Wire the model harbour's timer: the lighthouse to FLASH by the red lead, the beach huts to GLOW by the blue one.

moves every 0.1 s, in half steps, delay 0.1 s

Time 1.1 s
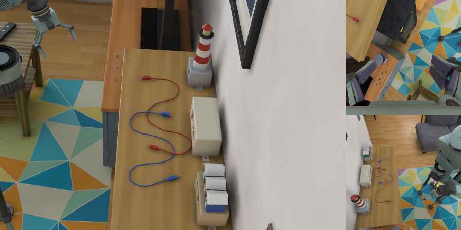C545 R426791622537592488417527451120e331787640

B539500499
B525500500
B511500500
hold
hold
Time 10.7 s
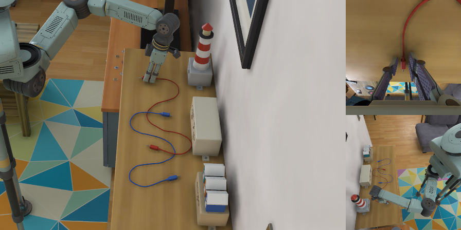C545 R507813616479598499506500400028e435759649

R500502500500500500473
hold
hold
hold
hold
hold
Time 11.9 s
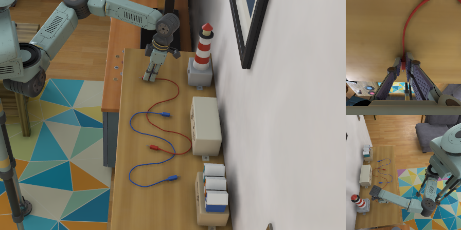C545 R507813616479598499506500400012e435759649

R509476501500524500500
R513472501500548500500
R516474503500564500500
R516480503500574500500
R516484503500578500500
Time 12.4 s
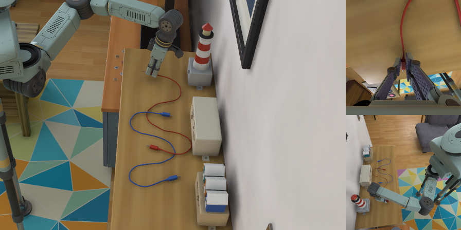C545 R510807617481598507463500407012e439758647

R516488503502578499500
R516490503502578499500
R516492503500580500500
R514494503500578500500
R514494503500578500500
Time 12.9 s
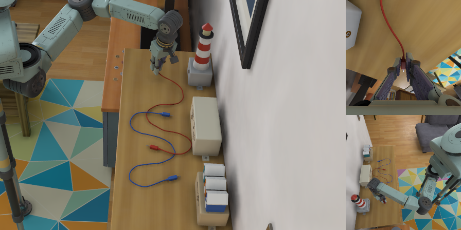C545 R514804617491598518411500454012e440759647

R514496503500580500500
R517498505500578500500
R515498505500578500500
R515498505500578500500
R515498505500578500500e477492508
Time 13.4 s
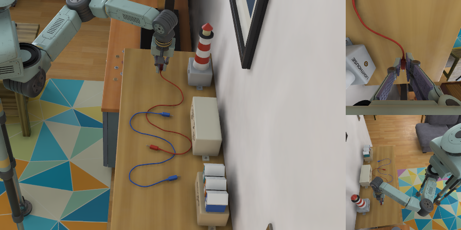C545 R518803618505598520403500523012e438762649

R517500505500578500500e477492508
R517500506500580500500
R517502506500578500500
R518504508500578500500
R519504506500578500500
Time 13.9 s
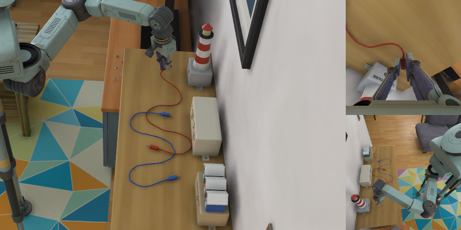C545 R523804620517598512442500582012e434765652

R521506505500574500500
R523510504500570500500
R523510504500556500500
R520510503502542499500
R513508501502522499500
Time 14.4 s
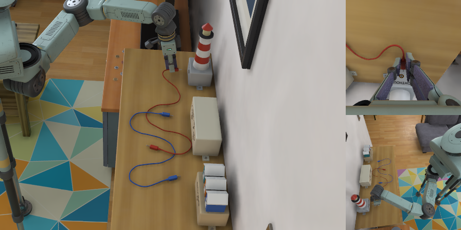C545 R528806621520598501494500600012e435771653

R509506501
hold
R503502501
hold
R500500500
hold
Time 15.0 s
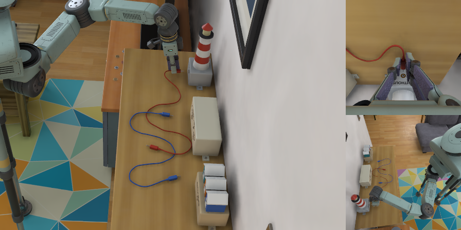C545 R530807621521598501497500600012e436772653

hold
R504500500
R511500500
R513500500
R511500500
R511500500
R511500500
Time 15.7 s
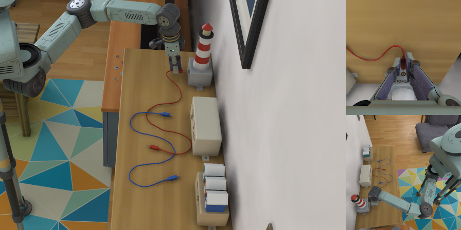C545 R532807622521598501497500600012e438772652

R511500500
R511500500
R510500498
R510500498499500498500
R508500499
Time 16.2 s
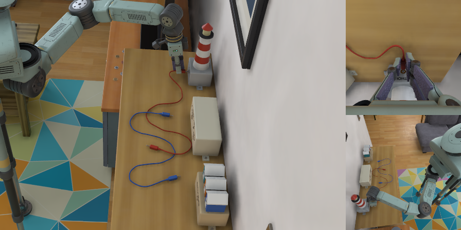C545 R535807622521598501497500600012e440772651

R508500499
hold
R506500500
hold
hold
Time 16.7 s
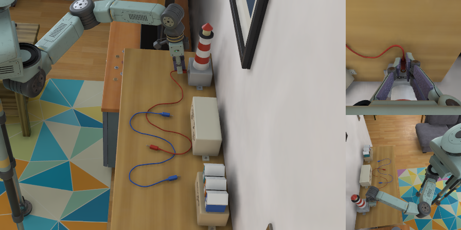C545 R535807622521598501497500600012e441772650

R506500500
R510500498
R513500500
R515502499500500496500
R515502499
R515502499
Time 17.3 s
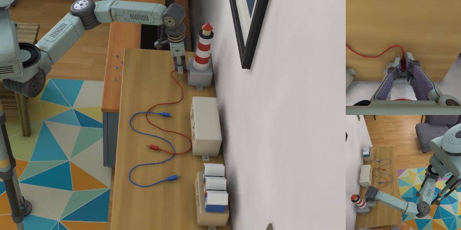C545 R536807622520598501497500600012e442772650

R517500500
hold
R519502499
hold
hold
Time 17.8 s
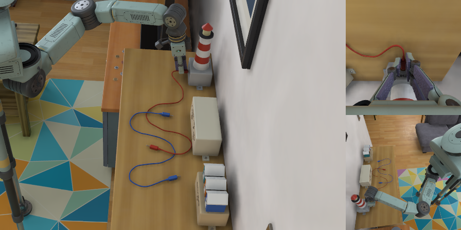C545 R537807622520598501497500600012e443771649

hold
R508500499
R502500499499502498500
R498500501
R496500500500500500500
hold
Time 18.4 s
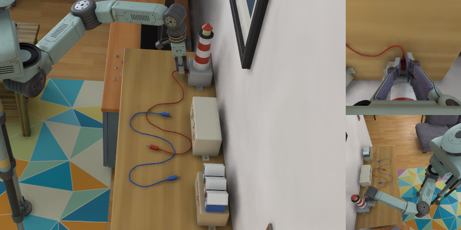C545 R537807622521598501498500600012e442771649

hold
R500500500500500500500
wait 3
R498500501500500500515
hold
hold
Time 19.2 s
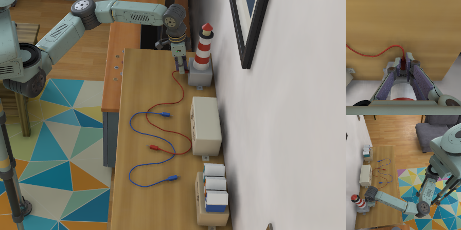C545 R537807622521598501497500600014e442771650

hold
hold
hold
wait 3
R493492498
R485484493499502503500
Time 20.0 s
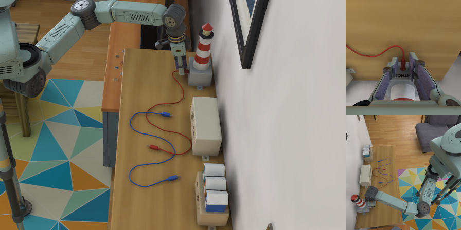C545 R537807622521598501497500600027e442771650

R474470476
R466460453500502504500
R463460428500504506500
R467468412499506509500
R471478400500508513500
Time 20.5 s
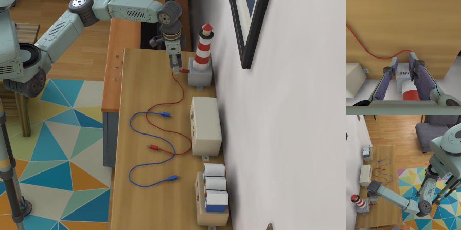C545 R529798610518598500500500600027e442765648

R475484398501510515500
R476490396499512515500
R480494399499512515500
R482498400501512515500
R484500399501512515500
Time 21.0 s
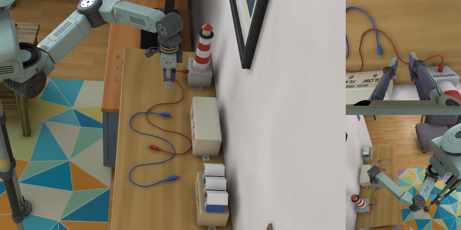C545 R523795583505600500509500600027e455760637

R485502397502512516500
R487506396502512516500
R488508398501510515500
R487512396501510515500
R487514396501510515500
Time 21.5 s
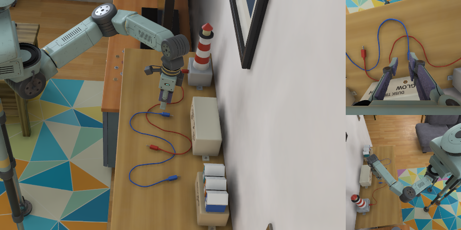C545 R519796556491600502520500598027e469759619

R488518398502510512500
R490524399502510510500
R494530408502508510500
R496534427501506508500
R498536448
